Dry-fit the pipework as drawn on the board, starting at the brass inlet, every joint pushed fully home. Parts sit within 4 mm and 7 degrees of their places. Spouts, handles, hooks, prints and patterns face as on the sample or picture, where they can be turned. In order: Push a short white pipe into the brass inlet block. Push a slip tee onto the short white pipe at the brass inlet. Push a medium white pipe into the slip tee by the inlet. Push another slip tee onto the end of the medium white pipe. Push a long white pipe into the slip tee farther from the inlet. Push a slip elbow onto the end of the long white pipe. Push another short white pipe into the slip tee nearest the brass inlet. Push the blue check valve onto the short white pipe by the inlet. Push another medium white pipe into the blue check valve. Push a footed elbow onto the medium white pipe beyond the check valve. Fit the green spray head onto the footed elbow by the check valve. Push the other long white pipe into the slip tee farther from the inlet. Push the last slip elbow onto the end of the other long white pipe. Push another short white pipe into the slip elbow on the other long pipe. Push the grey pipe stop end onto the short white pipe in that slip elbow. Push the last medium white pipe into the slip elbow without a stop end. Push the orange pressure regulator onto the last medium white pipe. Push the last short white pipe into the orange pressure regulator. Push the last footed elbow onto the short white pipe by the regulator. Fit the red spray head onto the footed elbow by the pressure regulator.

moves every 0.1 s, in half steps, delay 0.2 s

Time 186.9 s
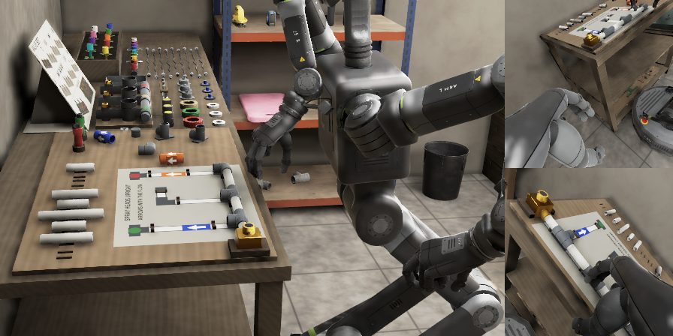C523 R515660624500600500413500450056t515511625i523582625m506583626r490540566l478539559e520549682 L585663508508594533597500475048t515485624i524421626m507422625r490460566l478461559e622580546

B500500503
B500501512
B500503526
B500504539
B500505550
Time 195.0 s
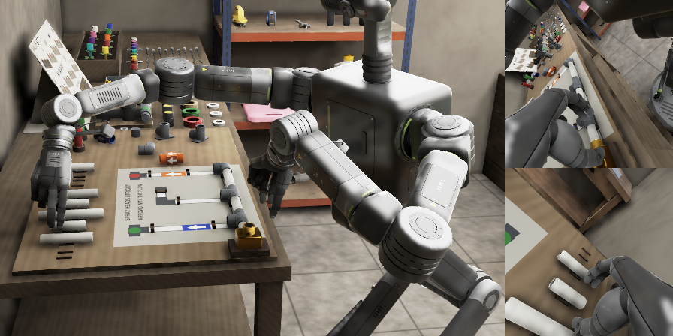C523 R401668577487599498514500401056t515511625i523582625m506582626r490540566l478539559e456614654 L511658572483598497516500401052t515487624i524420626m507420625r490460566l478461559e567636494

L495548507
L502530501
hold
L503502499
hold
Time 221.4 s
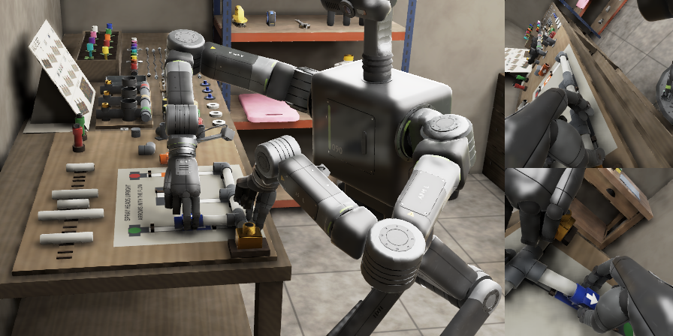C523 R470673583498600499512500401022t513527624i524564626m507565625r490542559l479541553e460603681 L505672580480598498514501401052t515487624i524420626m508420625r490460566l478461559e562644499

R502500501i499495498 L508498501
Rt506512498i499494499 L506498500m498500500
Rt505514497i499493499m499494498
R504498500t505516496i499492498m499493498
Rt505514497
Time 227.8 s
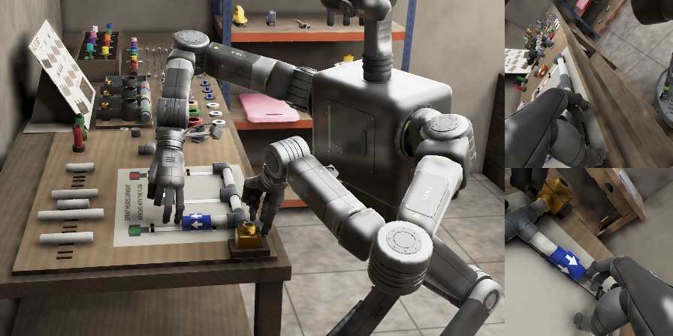C523 R458672590485599498514500401042t515518625i531574626m506575626r490540566l479539560e463605690 L509672580480598497515500401052t515487625i524420626m502420625r490460566l478461559e564645498

R503492499t500494500i496506500m500507500
R499484497i496506500
R488472491e500488494
R472466483501500498500e497482484
R447468470500500494500i499501500
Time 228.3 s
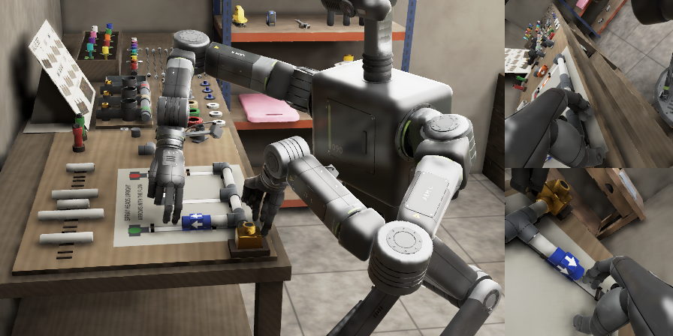C523 R458671590484599498515500401052t514513625i526580626m506581626r490540566l479539560e463605690 L509672580480598497515500401051t515486625i524420626m506420625r490460566l478461559e565645498

R426478458501500492500
R413488453501500492500
R408492449501498492500
R408496449501500492500e479520418
R410498449500500494500e483520413
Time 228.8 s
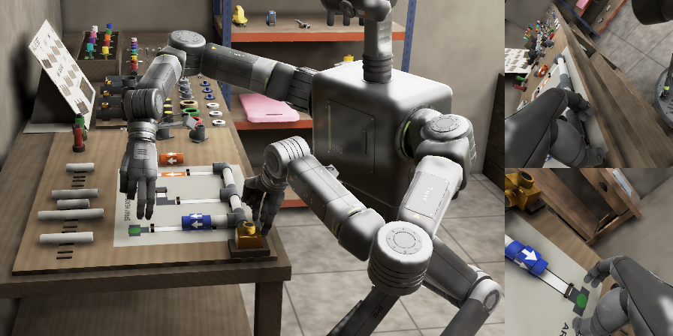C523 R443665582490599499515500401056t514512625i524582626m506582626r490540566l479539560e460604681 L509672580480598497515500401051t515486625i524420626m506420625r490460566l478461559e564645498

R410498449500500494500e489522404
R413502453502500494500
R425504459501502496500
R441508469501502496500
R464506482
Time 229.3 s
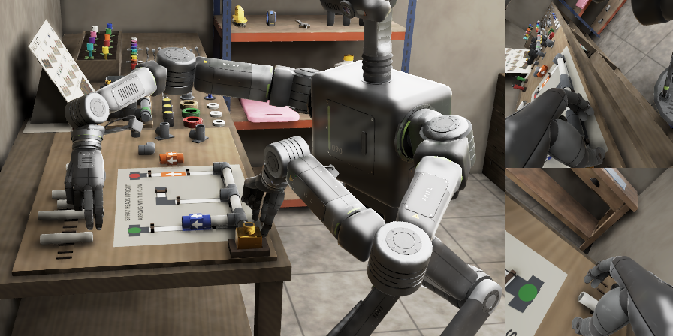C523 R420665569498600500516500401056t514511625i524582626m506582626r490540566l479539560e456610657 L509672580480598497515500401051t515486625i524420626m506420625r490460566l478461559e564645498

R482504491500500500500
R494502498
hold
hold
R499504502t501503500i500497500m500497500
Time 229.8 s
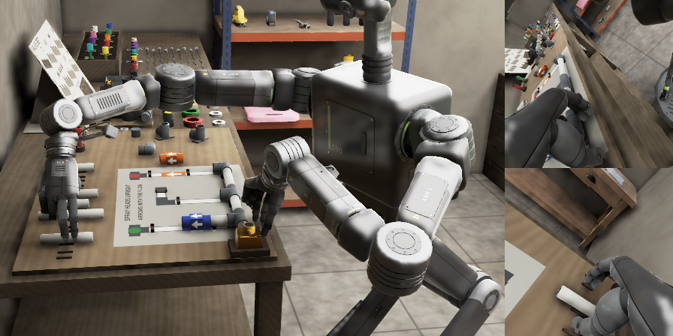C523 R411667564500600500516500401056t514511625i524582626m506582626r490540566l479539560e457615643 L510672580480598497515500401051t515486625i524420626m506420625r490460566l478461559e564645498

R499512502t501508500i500492500m500491500
R499522502500502500500t500512500i500488500m500488500
R500526500t500511500i500487500m500488500
R502522501t500511500i500487500m500487500
R504514501t500510500i500493500m500494500
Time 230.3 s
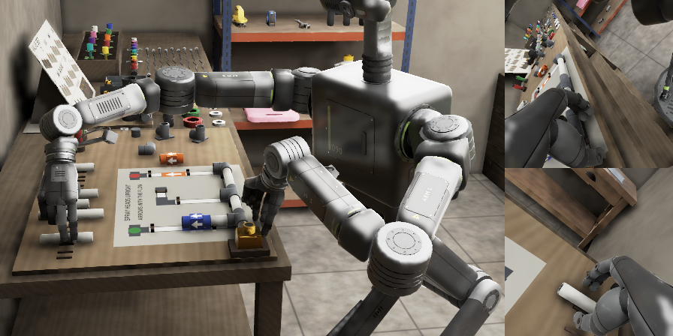C523 R410671564500600500515500401037t515520625i524572626m506572626r490540566l479539560e457617643 L509672580480598497515500401051t515486625i524420626m506420625r490460566l478461559e564645498

R504504501499500502500t500504500i500495500m500494500
Rt500502499i500498499m500499499
Rt501506497i499494498m500496498r500500499l500500499
Rt501507497m500496498r500500498l500501498
Rt501509498i499494499m500494499r500500497
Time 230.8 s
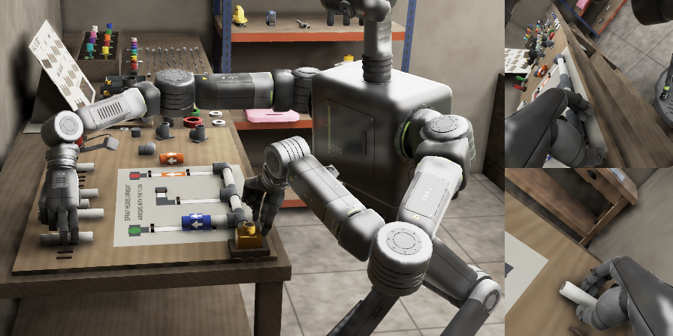C523 R410673564499600500515500401019t515529625i524562626m506563625r490540566l479539560e457619643 L510672580480598497515500401051t515486625i524420626m506420625r490460566l478461559e564645498

Rt501509498m500494499l500501498
Rt501510498i499494498m500494498r500501498
R501498503t501512497i499493498m499493497l500500499
R501492503t501513497r500501499l500500499
R505484504t501514496i499492498m499492497r500500498
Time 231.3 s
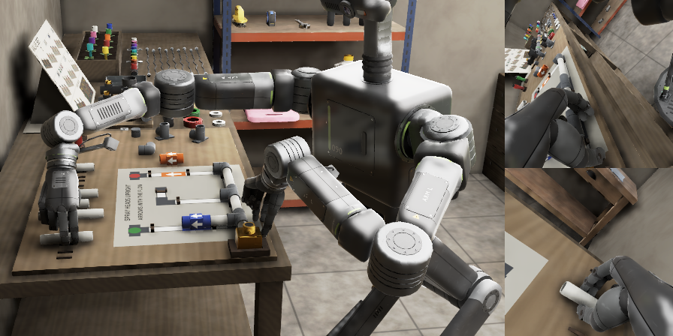C523 R410673564499600500515500401016t515530624i523561625m507562625r490541563l479540557e457619643 L510672580480598497515500401051t515486625i524420626m506420625r490460566l478461559e564645498

R516466508i499491497l500500498e498474523
R536454513t502516495m500492497r500500498e496460545
R563458521499500502500t502517495i499490497m500491497r500501498l501501498
R586472532t502518494i498490497m500491496r500501498l500501498
R603484538499500502500r500501498l500501498
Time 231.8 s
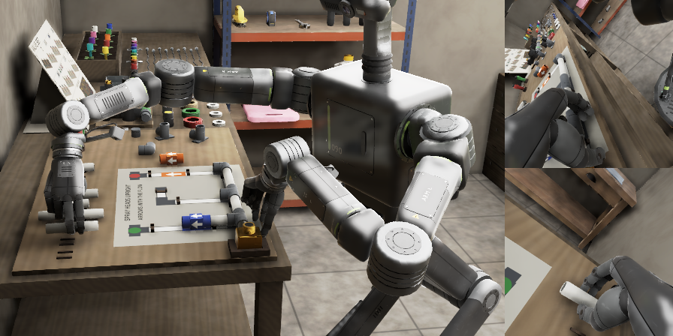C523 R415667566499600500514500401016t515531624i524561626m506562625r490541560l478540555e457614648 L509672580480598497515500401051t515486625i524420626m506420625r490460566l478461559e564645498

R612492542t502516495i498492497m499492496r499501497l500501498e509470591
R613500540499498502500t502514496m499493497e513470575
R611504539t501512497i499493498m500494498l500500498e514474565
R594512533r500501499l500500499e512486549
R576522526500500500500e508496535
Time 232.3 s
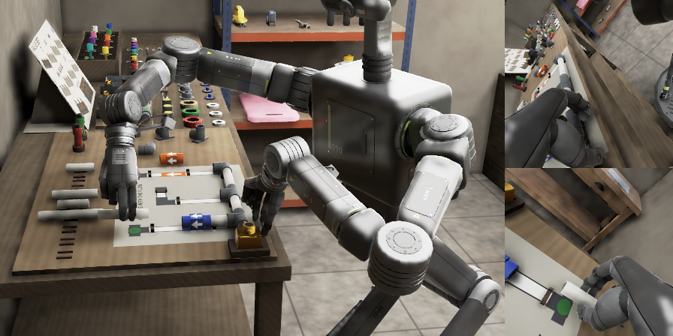C523 R441665576496600499515500401016t515530624i523561626m506561625r490543557l478542552e458605672 L509672580480598497515500401051t515486625i524420626m506420625r490460566l478461559e565645498

R546522515t501512497e503498516
R521518506t501510497i499495498m499495498e500502504
R506510502t501508498m499496498
Rt501507498i500496498
Rt501510497i500495498
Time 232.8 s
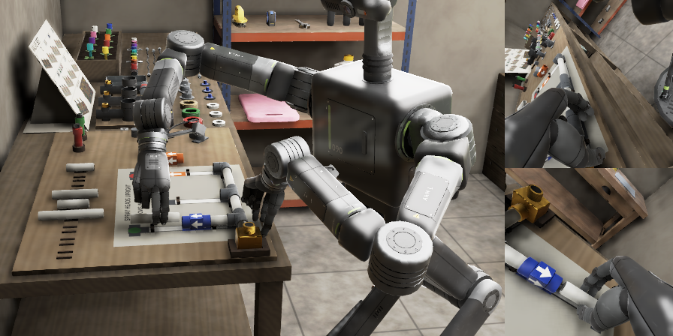C523 R454670581496600499514500401016t515530624i524561626m506561625r490543556l478542551e460603680 L509672580480598497515500401051t515486625i524420626m506420625r490460566l478461559e564645498

Rt501514496i499493498m500494498
R503498499t502521493i498490497m500491496
R504502500499500502500t502524492i498488496m500489495 L500498500
R507506498499502504500t502522492
R507506498500502506500t502520494i498489497m499490496 L496498500
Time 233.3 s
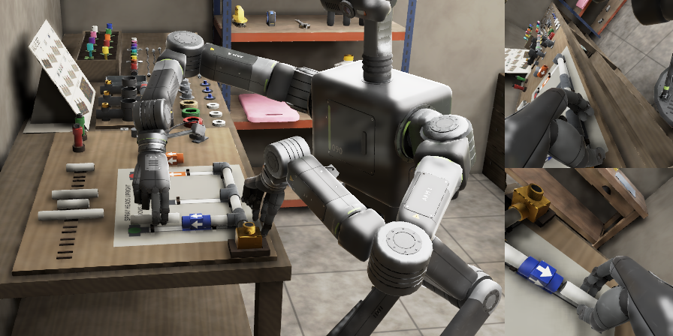C523 R454670581496600499514500401015t515530624i524560625m506561625r490543556l478542551e460604680 L509672580480598497515500401051t515486625i524420626m506420625r490460566l478461559e564645498

R505506498t502518494i498490497m499491496 L493498502
R504504500500500504500t501516495i498491497m499492497 L492498504
R504502500t501513497i499493498m500494498 L492498504497500501500
R506498500499502502500t501510497i499494498m500495498 L493498502
R510498502t501508498i499495498m500496498 L496498500
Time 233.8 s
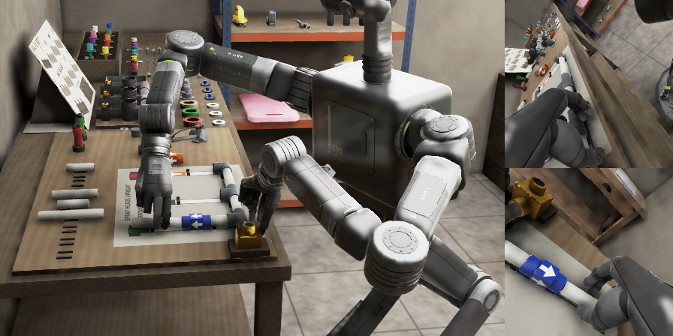C523 R455672581492600499514500401016t515530624i524560626m506561625r490543556l478542551e460603679 L507672581480598497515500401051t515486625i524420626m506420625r490460566l478461559e563645498

R512498502t501507499i499497499m500497499 L496498499
R513498500500502500500 L496498499
R513498500500504500500t501511497i499495498m499496498 L494498498
R515498501t502509497i500496498 L494498498
R515498501t503507498i500497499m500497498 L494498498
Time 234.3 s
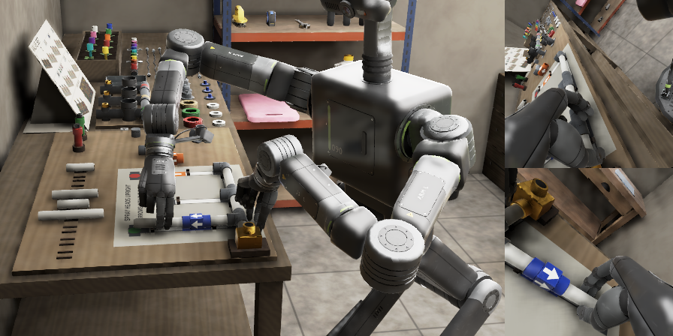C523 R456672581492600499512500401017t514529625i523560626m507561626r490543556l478542551e460602680 L506672581480598496515499401051t515486625i524420626m507420625r490460566l478461559e561645499

R512498502t505508498r500499501l501500501 Lm498499500
R506498502t505514497i499494499m500494498 L501498498m497499500
R498498499t506521493i498490497m499490496 L508496501
R498498499t505522492i498489496m499489495 L508496501
Rt504519494m500490496r500501499l500500499
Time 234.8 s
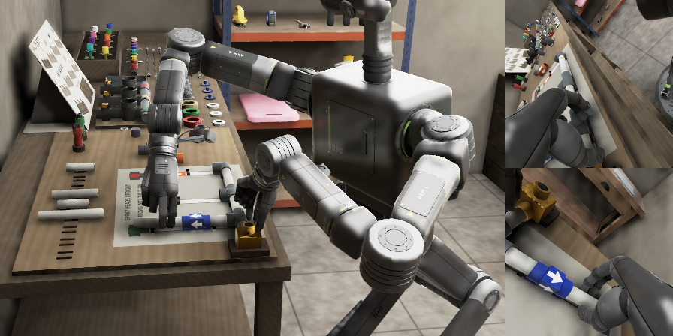C523 R457672581492600499511500401016t514530624i524560626m506562625r490542557l478542552e460602680 L506672581480598496514499401052t515486625i524420626m507420625r490460566l478461559e561645499

Rt503517495i498491497m500492497
Rt503516495
Rt502513497i499493498m499494498
Rt501506499i500497499m500497499 Lm500500501
Rt500499500i501500500m501500500
Ri500501500m500501500
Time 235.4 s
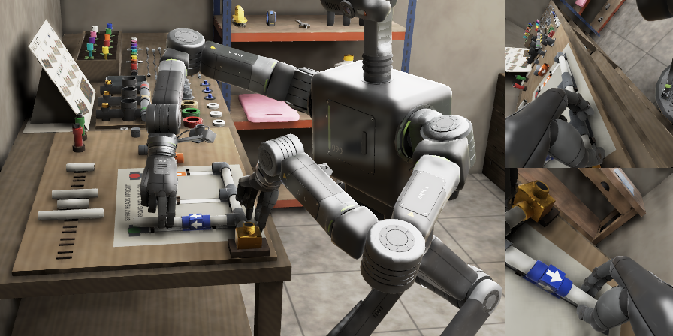C523 R457672581492600499511500401016t515530624i523560626m506561625r490543556l478542551e460602680 L506672581479598496515499401052t515486625i524420626m505419625r490460566l478461559e562645499

Rt500499500i500502500m500502500 Lm501500500
Rt500499500i500502500m500503500
Rt500496500i500505500m500505500r500500501l500500501
Rt500490500i500511500m500510500r500500503l500500503
Ri500512500m500511500r500498506l500499503
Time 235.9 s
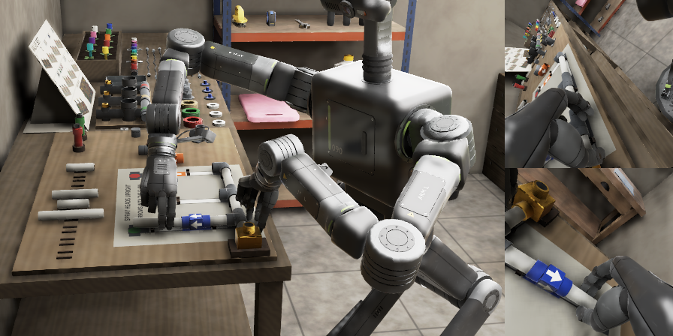C523 R457672581492600499511500401021t515527625i524563626m507564625r490543556l478542551e460602680 L506672581479598496515499401052t515486625i524420626m506419626r490460566l478461559e562645499

Rt500494500i500508500r500499503l501498505
Rt500498500r500498505l500499503
Rr500498504
Rl500500502
Rr500500502
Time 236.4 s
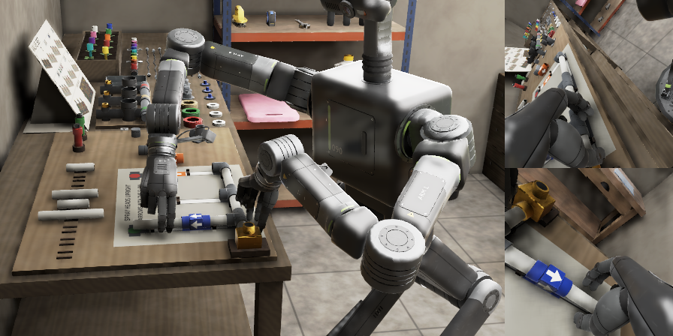C523 R457672581492600499511500401042t515518625i524575626m507575625r490541563l478540556e460602680 L506672581479598496515499401052t515486625i524420626m506419626r490460566l478461559e562645499

hold
R502494501l501500501
R500486500
R491472501501498498500
R480460503500498494500l500499501
R457464507502498484500
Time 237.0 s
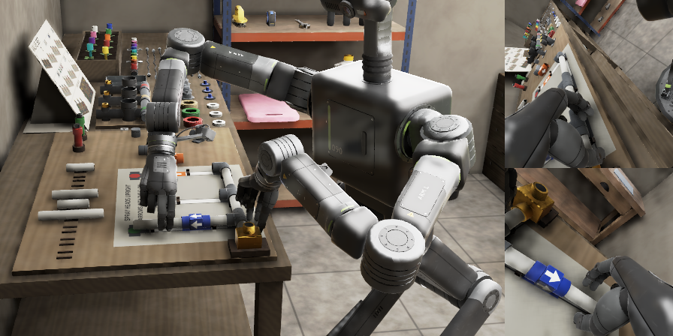C523 R457671581492600499511500401043t515518625i524575626m507576625r490540566l479540558e460602680 L506672581479598496515499401052t515486625i524420626m506419626r490460566l478461559e562645499

R431476513505498476500
R418492514506496472500
R416500514504496472500e486530463
R434516512503496475500e489526462
R457528507502498484500
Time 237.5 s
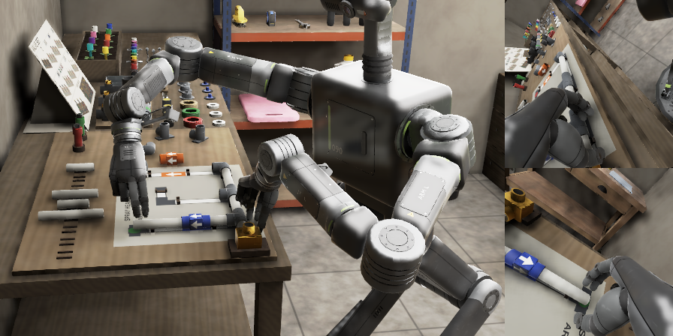C523 R442665584510599502514500401043t515518625i524575626m507576625r490540566l479539559e459606679 L506672581479598496515499401052t515486625i524420626m506419626r490460566l478461559e562645499

R480530503
R493522502
R500508500
hold
hold
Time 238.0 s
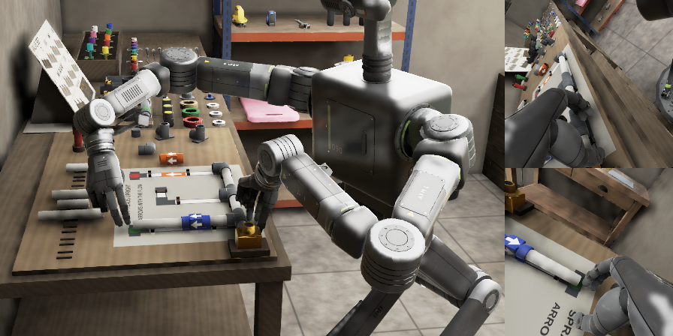C523 R434671585521598503515500401043t515518625i524575626m507576625r490540566l479539559e457612672 L506672581479598496515499401052t515486625i524420626m506419626r490460566l478461559e562644499

R509502499 L500498500
R515506501 L496498499
R520506503 L488498498
R526502503 L481498495
R526500503501500498500 L481498495m499500500
R525500501 L485498494m498500500
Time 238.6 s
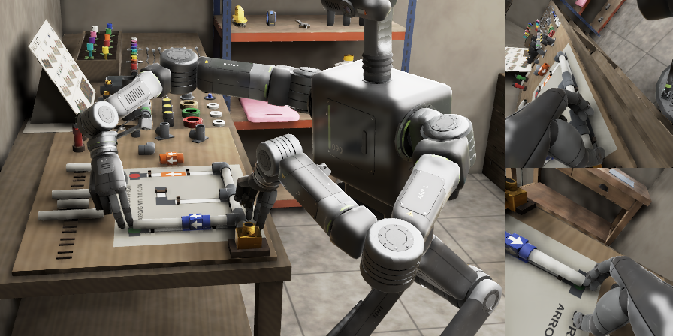C523 R435672586520598503515500401042t515518625i523575626m507576625r490540566l479539559e457613674 L505672581480598496515499401052t515486625i524420626m507420626r490460566l478461559e561644499

R526502499 L486498493m496500500
R528502500i504500500 Lm495500500
R532502501 L488498493t498501500m494500500
R532504501i505499500 L488498493
R533506502i506498500 Lt497501500m493501501
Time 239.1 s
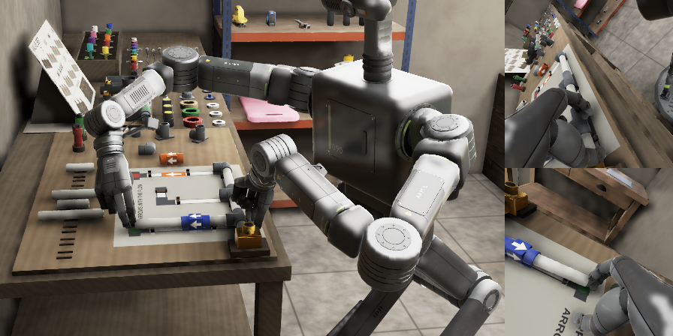C523 R438672586520598502512499401043t515518625i520576625m507576625r490540566l479539559e458612676 L504672580481598497513499401051t517486625i524420626m510419625r490460566l478461559e560644500

R533506502i507497500 L488498491t497502500m492502501
R535504503
R536504501i508496500 Lt497502500m492503501
R538506501 L482498491
R537508503i508496500 L478500490t497502499m492504500
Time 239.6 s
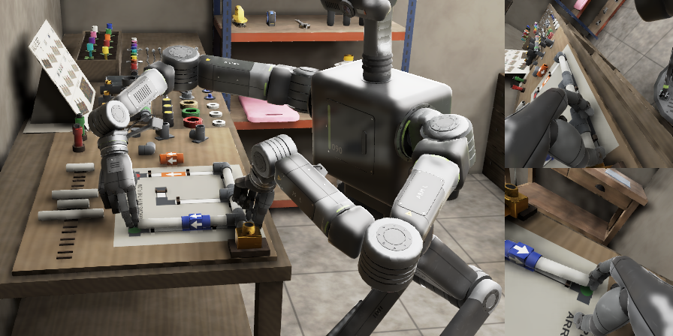C523 R440672585520598501511499401044t515518625i520577625m507576625r490540566l479539559e458612677 L505672580481598497512500401052t516486625i524420626m509418625r490460566l478461559e561644499

R533508504i508496500 L476500489
Lt496502499
Ri509495500 Lm491505501
hold
Ri509494500 Lt495502500m491506501
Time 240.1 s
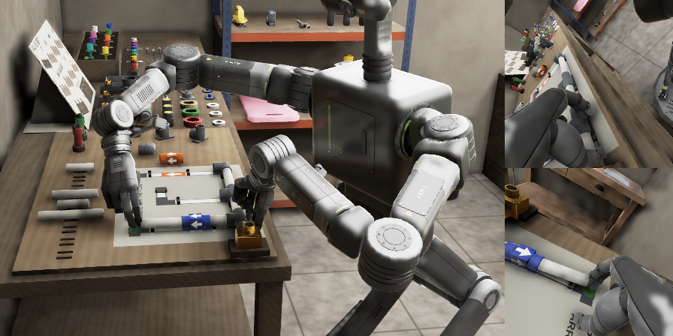C523 R441672585520598501509499400043t515518625i521577625m507576625r490540566l479539559e458612678 L505672580482598498511500401052t516486624i524420626m509418625r490460566l478461559e561645500

R532508501i509494500 L480500490m490506500
R519508501 L491502490
R507508498i509495500e496500482 L505502491m490506500
R495506496i508496500 L515500493m491507500
R489502496i506498500 L521500495t500500501
R489498496i505501500 L518498498t503499501
R493496495i502502500 L514496503m500503499
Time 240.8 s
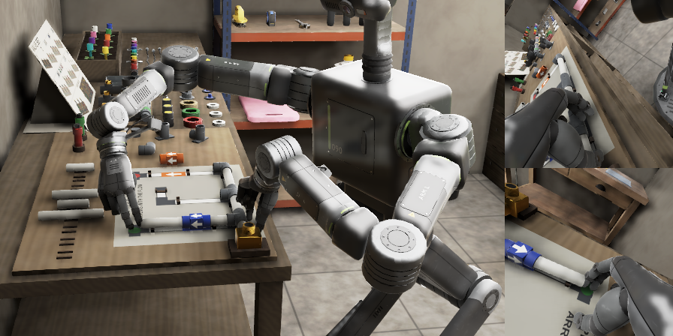C523 R439673585521598502512500401040t515518625i527571625m507576625r490540566l479539559e458612676 L507672580480598497512500401054t512488624i524420626m502419626r490460566l478461559e563645498

Ri498503500 Lm505497500
Ri494504500 L504498501m507495500
Ri494503500 Lm506495500
Ri495502500
R502496501t500498500i497503500m500502500
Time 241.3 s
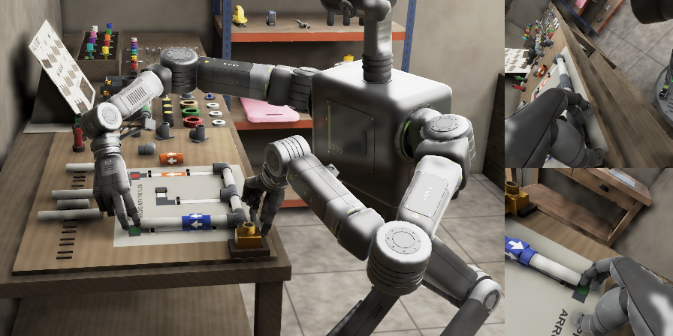C523 R437673584521598503515500401042t515518625i529573625m507576625r490540566l479539559e457613673 L509672580479598496515499401051t514487625i524420626m503422625r490460566l478461559e564645498

R502490501t500493500i499508500m500507500
R502480501t500491500i500509500m500509500
R504460506i500507500
R506442519499502502500
R513440552499508504500e516472559
